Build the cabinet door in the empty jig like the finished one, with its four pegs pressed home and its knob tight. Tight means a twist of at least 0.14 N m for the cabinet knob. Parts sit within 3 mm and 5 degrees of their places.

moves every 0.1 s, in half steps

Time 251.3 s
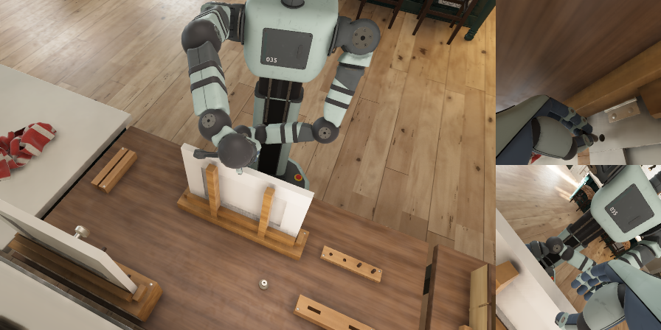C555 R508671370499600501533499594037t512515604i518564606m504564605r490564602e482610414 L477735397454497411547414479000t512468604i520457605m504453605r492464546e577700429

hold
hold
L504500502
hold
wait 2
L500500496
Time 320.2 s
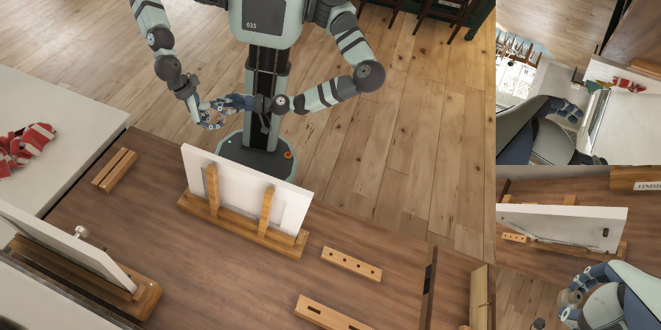C555 R491674413589542517474579444023t513521604i520557605m505556605r491536547e431605483 L490689438414479454551468420060t513497605i520425605m505425606r492467556e600649438

R500488484 L591480409481522510500t499500500i500501500m501500500r500499500
R500496498 L581476418481522510500t500501500m500499500
L558470429479522512500t500502500r500500501
L534468442479520514500
L498468460483516512500
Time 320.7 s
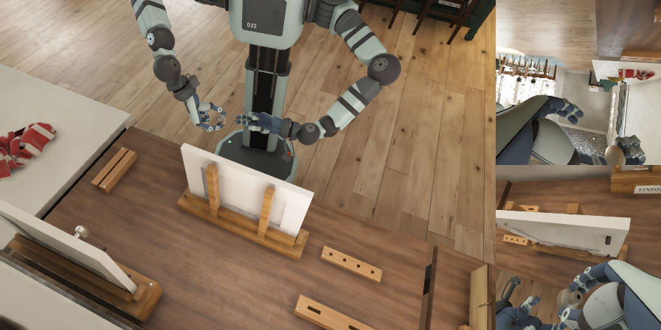C555 R491673411589542517473579444023t513521604i519557605m505556605r491536547e432605482 L508682417410463476539458418058t512496605i520426605m505425605r492466556e608647441

L469468475487512510500
L458472487493508507500
L463480494
L478488500
hold
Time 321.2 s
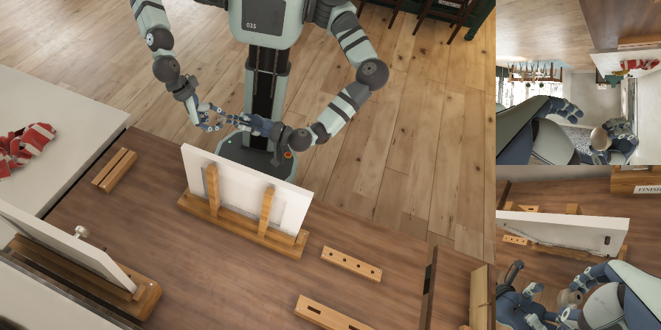C555 R490673411589542517474579444023t513521604i519557605m505556605r491536547e432605482 L500677412411457484536455418058t512496605i520426605m505425605r492466556e600649438

hold
hold
hold
hold
R498498502 L498498504
R496498504 L498498504
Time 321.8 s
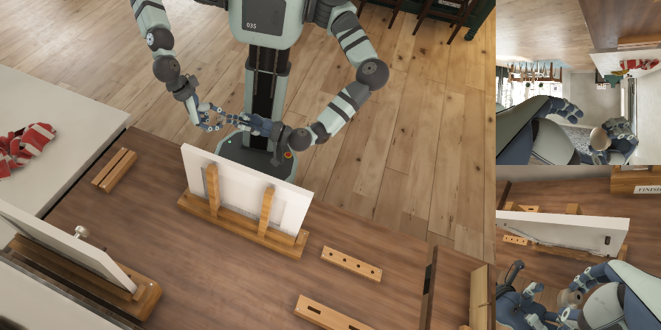C555 R490673411589542517473579444023t513521604i519557605m505556605r491536547e432605482 L500676412411457484536455418058t512496605i520426605m505425605r492466556e600649438

hold
hold
hold
L490494501t500498500i500504500m500503500
L480490498t500496500i500505500m500505500
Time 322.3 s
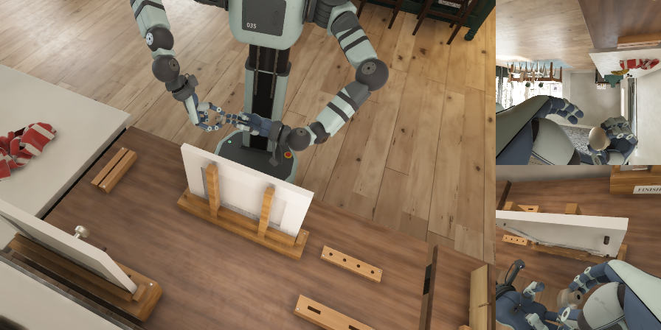C555 R490673411589542517473579444023t513521604i519557605m505556605r491536547e432605482 L499676412411457484536455418055t512495605i520428605m505426605r492466556e600649438

Rt500519494i499490497 L473488497i500505500
L473488497t500496500i500505500m500505500
L478488498t500496500i500505500m500505500
L484488500i500505500m500505500
L492492501t500496500i500505500m500505500
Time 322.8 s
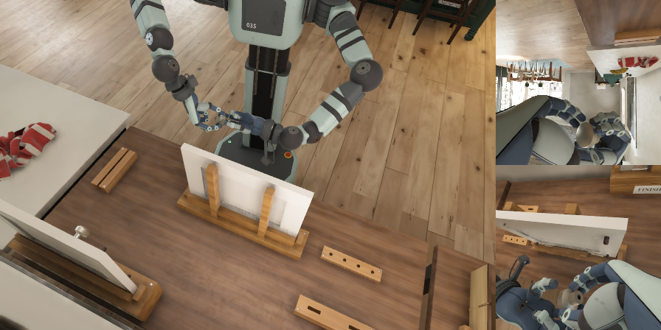C555 R490673411589542517473579444023t511521604i520557605m505556605r491536547e432605482 L493673411411457484536455418042t513489605i520436605m505434605r492466556e595648436

Lt500496500i500505500m500505500
Lt500496500i500505500m500505500
Lt500496500i500505500m500505500
Rt502518495 Lt500495500i500505500m500505500
Lt500495500i500499500m500505500
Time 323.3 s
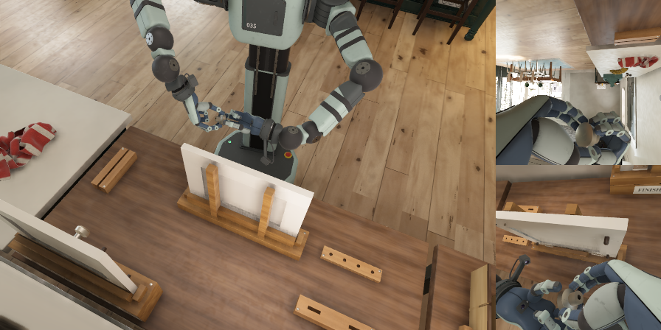C555 R490673411589542517473579444023t512521604i520557605m505556605r491536547e432605482 L493673411411457484536455418029t513483605i520441606m505441606r492466556e595648436

Lt500495500m501500500
L500498502t500495500
Lt500499500i500501500m500502499
Lt500494498i499505499m500507498r500500499
Lt501490497i499507499m499510497r500500497
Lt501486496i499508498m500510497
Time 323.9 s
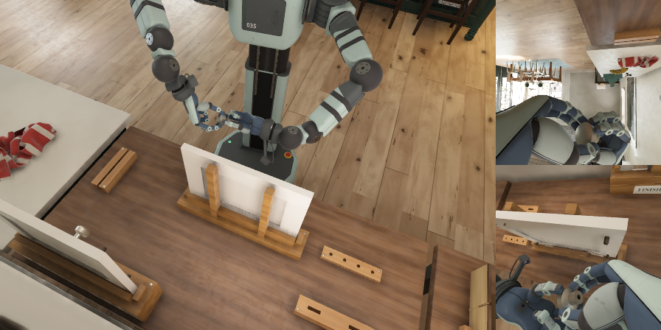C555 R490673411589542517473579444023t512521604i520557605m505556605r491536547e432605482 L493673411411457484536455418025t513479604i520441605m505441605r492466555e595648436

hold
Li499506499r500500498
Rt502514497i499492498m500493497 Lr500500498
Rt501505499i500497499m500497499 Lr500500498
Rt500499500i500501500m500501500
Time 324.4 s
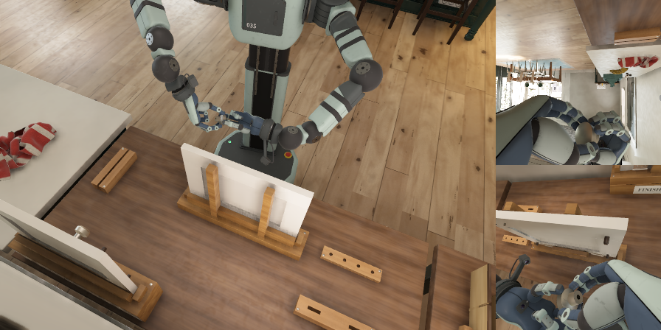C555 R490673411589542517473579444025t512520604i520558605m505557605r491536547e432605482 L493673411411457484536455418025t513479604i520442605m505442605r492466551e595648436

Lr500500498
Ri500501500m500501500
Rt500499500m500501500
R498498502t500497500i500503500m500503500 Lr500499498
R492494501t500494500i499506500m500507500r500499502
R482490498t500495500m500506500r500499504
R467484496t500497500i500503500r500499504
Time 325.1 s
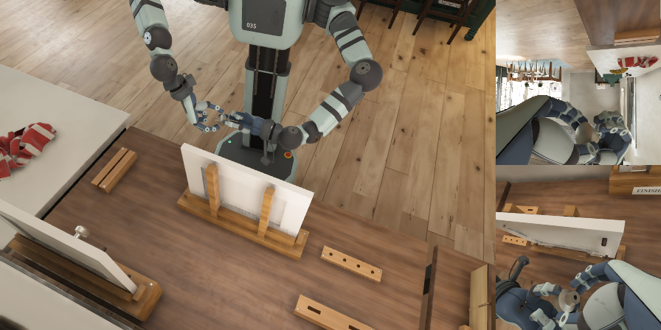C555 R488672410589542517473579444037t512514604i519564605m505564605r491535549e431605482 L493673411411457484536455418025t513479604i520442605m506442605r492465548e595648436

R459478494m500501500r500499505 Li500506498r500499499
R461480496r500499504
R474486499r500499503
R488492499r500500502
hold
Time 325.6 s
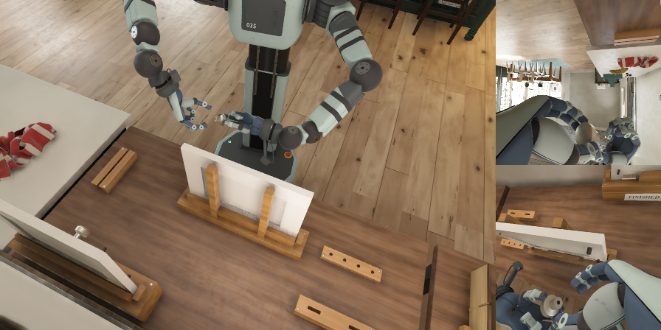C555 R480668409589542517473579444039t512513604i520565605m505565605r491534555e430604484 L493673411411457484536455418024t513479604i521442605m506442605r492464547e595648436

hold
hold
hold
hold
R506502499502510496500t501504500i500497500m500496500 L517500492510498503500
R513508492505524491500t501505500i500495500m500495500 L538502478523494507500
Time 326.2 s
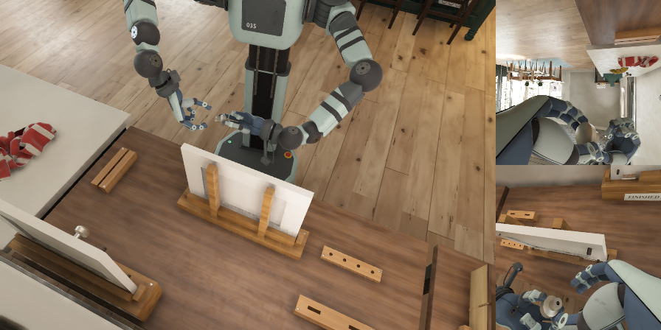C555 R480669408590541515473579445038t512514604i520564605m505564605r491534555e430604484 L494673410411457482537458417024t513479604i521442605m506442605r492464547e596649437

R525514485508538483500t500505500i500495500m500495500 L560506461536490512500
R536518480509548477500t500504500i500495500m500495500 L575508451546486515500
R542522477509556473500t500504500i500495500m500495500 L579508449552482512500e549570541
R546522477511562473500t500504500i500495500m500495500 L571504452551480510500e553556544
R550522476511564471500t500504500i500495500m500495500 L558500463543480507500e542538538
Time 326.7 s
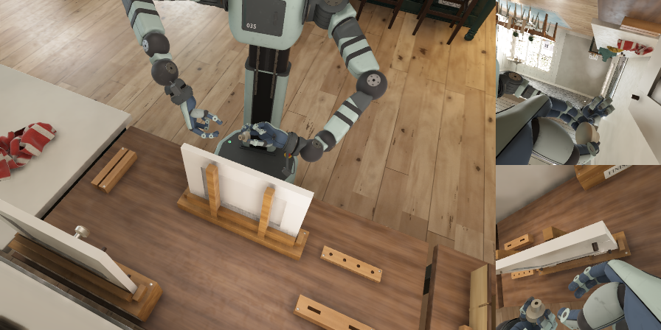C555 R490673401594523476470589466023t513521604i520556605m505556605r491534555e425613484 L512675396420462454551497414024t513479604i521442605m506442605r492464547e608665445

R554524476511564471500t500504500i500495500m500495500 L545498471537482504500e531524529
R558526477511562471500t500504500i500495500m500495500 L537496474534484502500e531516527
R560526475511562471500t500504500i500495500m500495500 L536498476532484500500e531512527
R557524473513564470500t500505500i500495500m500495500 L536500480532482498500e531508527
R553522474513564470500t500505500i500495500m500495500 L536500482532480496500e534508530
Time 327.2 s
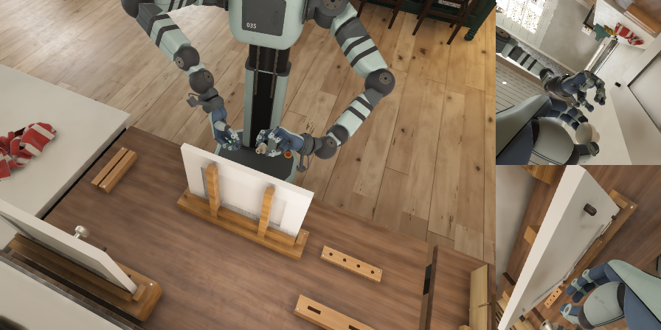C555 R504680392569505428483598491009t513527605i520549606m505548605r491534555e432622474 L523676388430480432564524427024t513479604i521442605m506442605r492464547e617668453

R539516471511560473500t500505500i500494500m500495500 L538502484528478495500e534508532
R523510469509554475500t500505500i500494500m500495500 L543506485525476491500e532510535
R500504464506538483500t500505500 L552516480520468484500e536502536
R486500461503520492500t500505500 L560524475511462477500e533490528
R482498466t500502499m500499499 L539522470498468478500
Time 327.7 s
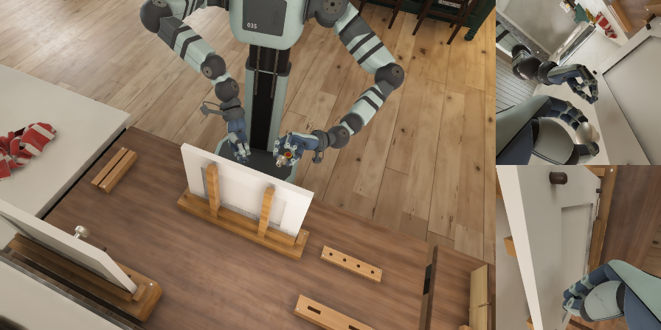C555 R508682383537502407499600501000t513533605i520542606m505542606r491534555e444627466 L535680382447501415581530449024t513479604i521442605m506442605r492464547e627669462

R485498474500502498500t500507498i499496499m500496498r500500499 L510512465486480481500
R488500483t501513495i498493497m499494496r500500497 L490504463487492489500
R491498489t501513495m499494497 L486500467
R495496494t500504499i499499500m500498500 L490498483
Rt501502499m501499500r500500498
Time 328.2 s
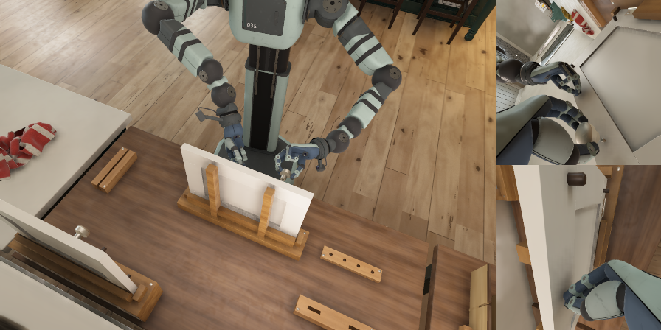C555 R506683378536502407500600502000t512536604i520540605m505541605r491534553e445628466 L537682372458500409589518459024t513479604i521442605m506442605r492464547e624669459

Rr500500498
Rr500501498
Ri500499499m499499499
Rt500504499i501500500
L498498500
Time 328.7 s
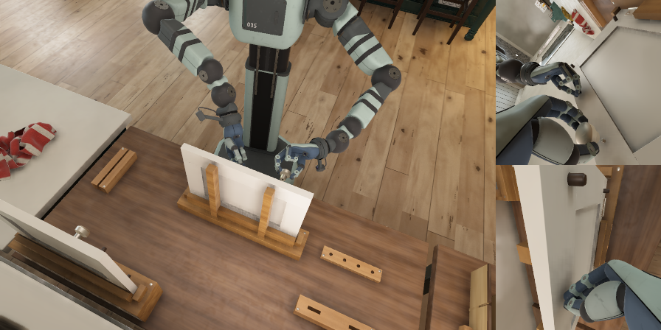C555 R506683378536502407500600502000t512534604i519540605m505541605r491535550e445628466 L537682372458500409589518459024t513479604i521442605m506442605r492464547e623669459

R496496496
hold
hold
Rr500500501 L495500494498498500500
L493500489496498502500
R496496496 L490500485494498503500
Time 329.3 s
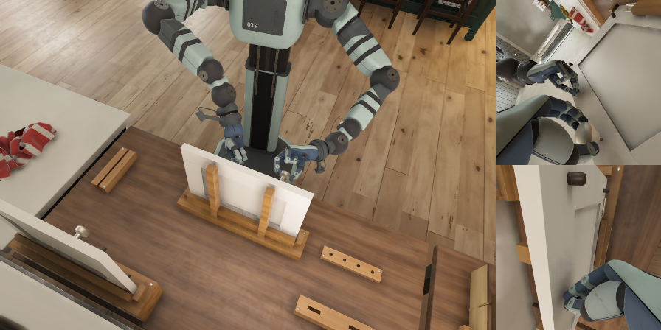C555 R506683378536502407500600502000t512534604i520540605m505541605r491535551e445628466 L536683371459498409589518459024t513479604i521442605m506442605r492464547e622670458

L490500485492498503500
R496496498 L492500487
L493500491
L495498494
L496498496
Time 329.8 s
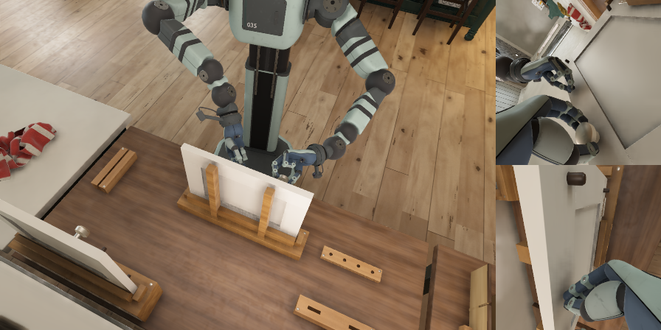C555 R506683378536502407500600502000t512534604i520540605m505541605r491535551e445628466 L535683367459495409590518459024t513479604i520442605m506442605r492464547e619672456

Lt501485496m499510497
Lt501486497i499505499m499509497
Lt501484496i499506499m499510497
Rt501504499i499499500 Lt502482495i499507499m500511496
Lt502481494i499508498m500511496
hold
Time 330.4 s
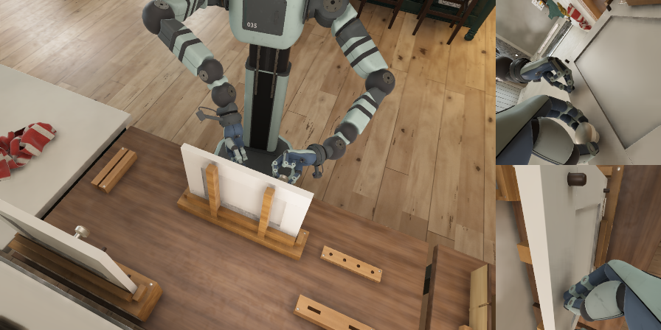C555 R506682378536502407500600502000t512535604i519540605m505541605r491535551e445628466 L535683367459495409590518459024t513479604i521443605m505442605r492464547e618672456

L498498498498500498500
Rt500503499 L498498498497500492500
L498498498492500481500
Ri501500500 L498498498484500466500
L496498498476500444500
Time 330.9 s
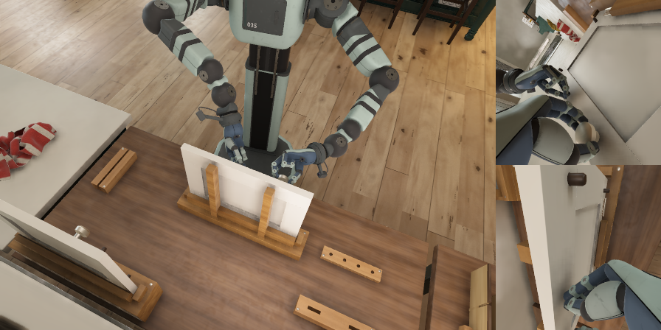C555 R506682378536502407500600502000t512534604i519540605m505541605r491535551e445628466 L535683367459494409591503458024t514479604i521443605m505443605r492464547e620668455

L496498498467500423500
L498498500460500408500
L498498500454500398500
L496498500454500392500e481446470
L496498500454500390500t499481494
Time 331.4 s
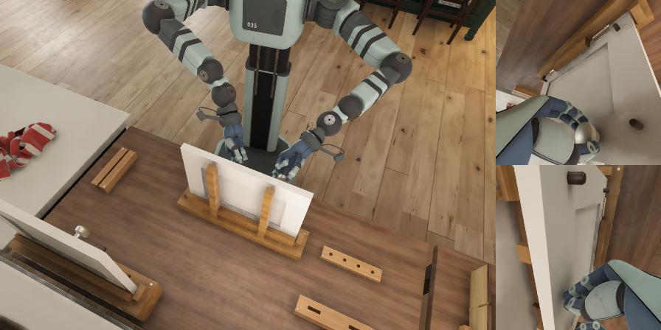C555 R506683378536502407500600502000t512534604i520540605m505541605r491535551e445628466 L534683367455497411552418477024t514479604i521443605m505443605r492464547e621651449

L498498500452500391500
Rt501504499i499500500 L498500500451500389500
L496500500451500389500
L496500500451500389500
L496500500451500389500
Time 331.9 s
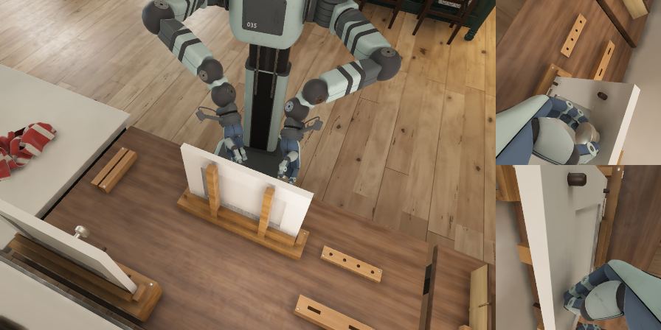C555 R506682378536502407500600502000t512534604i519540605m505541605r491535551e445628466 L534683367454502411458412520024t514479604i521443605m505443605r492464547e605640439

L496500500454498390500
Ri501500500 L496500500452498391500
L496500500451500389500e410538486
L496502500452500391500e435546495
L498502500452498391500
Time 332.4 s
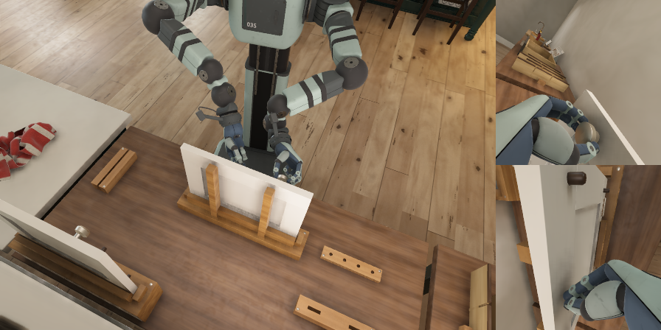C555 R506682378536502407500600502000t512535604i520540605m505541605r491535551e445628466 L534683367458505409409499542024t514479604i521443605m505443605r492464547e583646434

L498502500452498393500
L498502500454500394500
L498502500457500402500e450500502
L500502500462500414500
L500502500467500425500
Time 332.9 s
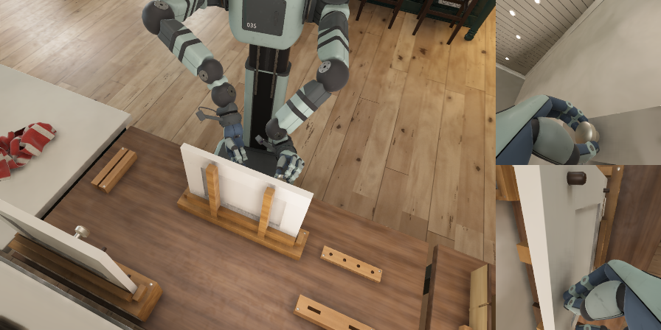C555 R506682378536502407500600502000t512535604i520540605m505541605r491535551e445628466 L535683367462504407447581525024t514479604i521443605m505443605r492464547e570648434

L500502500473500439500
Rt500503499 L500502500478500448500e475502507
L500502500481500452500t498482494
L500500500479500452500
L500502500479500452500e476502503
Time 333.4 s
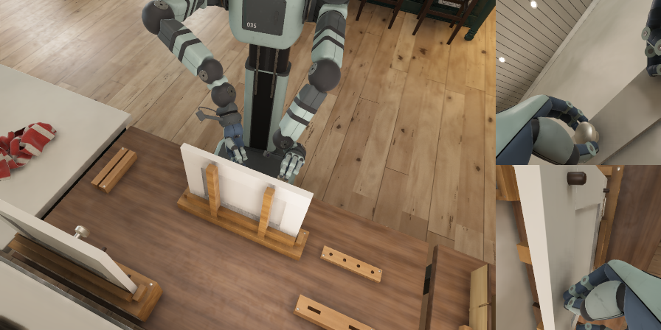C555 R506682378536502407500600502000t512534604i520540605m505541605r491535551e445628466 L535684367463501407490599505024t513478604i521442605m505442605r492464547e565649435

L500502500478498450500
L500500500478498450500e478496504
L500500500478500448500
L502500498476500444500e472494505
L502500500475500440500
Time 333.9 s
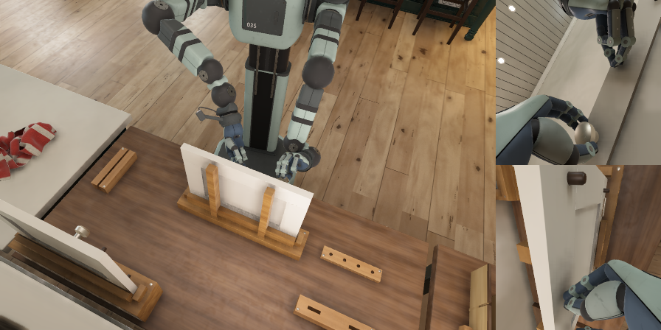C555 R506682378536502407500600502000t512534604i520540605m505541605r491535551e445628466 L535684367463498407536592484024t513478604i521442605m505442605r492464547e560647436

L500500500473500437500e471496507
L500500500470500433500
L502500500468498427500
L502500500467498423500
L500498500467500423500t501482495e459502515
